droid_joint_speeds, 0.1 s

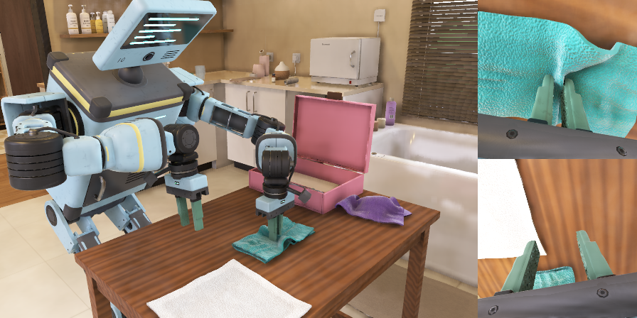R joints 126 34 -95 118 -97 87 4, 463 -117 838, 13 -3 -99, -98 16 -14, 46. L joints 103 22 -78 82 71 -91 52, 567 98 739, 0 -1 -100, -11 -99 1, 10. Torso joints 317. Base. Camera 1095 -743 1287, -58 75 -31, 80 60 -3

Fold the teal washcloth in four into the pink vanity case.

[0.00, 0.00, 0.00, 0.00, 0.00, 0.00, 0.00, 0.58, 0.00, 0.00, 0.00, 0.00, 0.00, 0.00, 0.00, 0.95, 0.000, 0.000, 0.000, 0.00]
